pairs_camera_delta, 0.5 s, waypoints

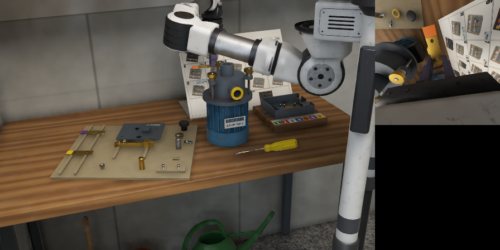R 89 -217 1548, 4 91 41, -13 -40 91, 23. Base. Camera 663, -5 -91 -41

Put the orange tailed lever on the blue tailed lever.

position x=+201 y=+36 z=+22 rotation rx=+0.0 ry=-4.1 rz=-2.1 grip=-23
